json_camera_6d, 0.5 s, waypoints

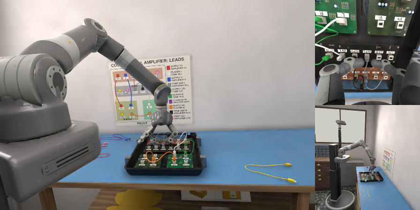R 29 199 935, 5 98 20, -99 2 14, 17, tips 0 -21 158, 30 123 158, 0 19 160, -30 123 158. Base. Camera 437, -8 -98 -19
{"arm": {"position": [0.029, 0.199, 0.935], "rotation": [-0.132, 0.202, -0.971, -0.990, 0.019, 0.138], "gripper": 0.017, "thumb": [0.000, -0.021, 0.158], "index": [0.030, 0.123, 0.158], "middle": [0.000, 0.019, 0.160], "ring": [-0.030, 0.123, 0.158]}, "base": [0.000, 0.000, 0.000]}

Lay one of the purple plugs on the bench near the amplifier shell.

{"arm": {"position": [0.004, 0.142, 0.924], "rotation": [-0.142, 0.225, -0.964, -0.981, 0.095, 0.167], "gripper": 0.029, "thumb": [0.000, -0.027, 0.158], "index": [0.030, 0.124, 0.157], "middle": [0.000, 0.026, 0.160], "ring": [-0.030, 0.124, 0.158]}, "base": [0.000, 0.000, 0.001]}
